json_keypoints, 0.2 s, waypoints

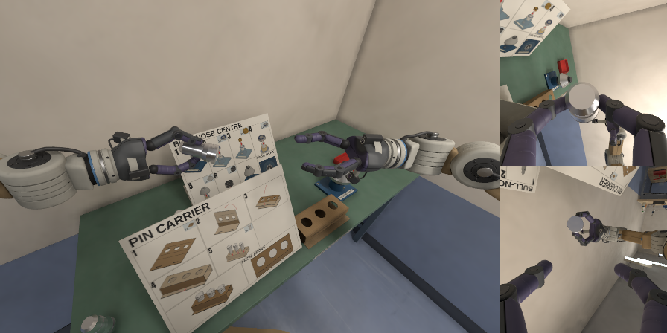R 400 -92 391, -1 100 0, -100 -1 0, 75, tips 0 -46 146, 0 45 147. L 420 141 373, 63 -74 -22, 3 -26 97, 28, tips 0 22 145, 0 -22 146. Base. Head 3 41. Camera 101 5 610, 75 4 -66, 5 -100 0
{"right": {"points": [401.1, -212.4, 391.3, 447.2, -91.9, 391.4, 352.5, -92.9, 391.2], "thumb": [0.0, -46.0, 146.2], "index": [0.0, 45.3, 146.8]}, "left": {"points": [344.0, 230.6, 398.5, 420.5, 135.1, 395.7, 419.1, 147.4, 349.3], "thumb": [0.0, 22.2, 145.3], "index": [0.0, -22.5, 145.9]}, "base": [0.0, 0.0, 0.000], "head": [0.049, 0.719]}

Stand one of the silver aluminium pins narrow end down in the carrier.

{"right": {"points": [401.2, -212.8, 391.4, 447.6, -92.3, 391.6, 352.3, -93.3, 391.4], "thumb": [0.0, -46.8, 146.2], "index": [0.0, 45.6, 146.8]}, "left": {"points": [339.2, 179.5, 393.6, 413.0, 83.5, 397.9, 412.6, 87.5, 365.0], "thumb": [0.0, -3.9, 133.6], "index": [0.0, 14.8, 127.0]}, "base": [0.3, 0.0, 0.000]}
